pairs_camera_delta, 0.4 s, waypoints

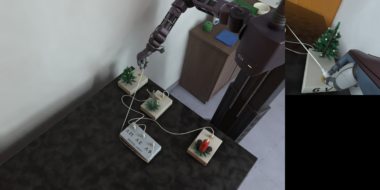R 1 -163 1303, -2 78 62, -96 16 -23, 1, tips 14 30 105, 13 50 107, 5 37 56, -8 35 50, -18 34 45. Base. Camera 2071, 0 -57 -82

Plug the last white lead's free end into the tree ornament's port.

position x=-10 y=-3 z=-1 rotation rx=-16.1 ry=+7.0 rz=+4.4 grip=-1 thumb thumb_x=-1 thumb_y=+9 thumb_z=-3 index index_x=+2 index_y=-10 index_z=-3 middle middle_x=+0 middle_y=+0 middle_z=+0 ring ring_x=-1 ring_y=+0 ring_z=-1 little little_x=+0 little_y=+0 little_z=-1 | base forward=+0 left=+0 turn_left=+0.0
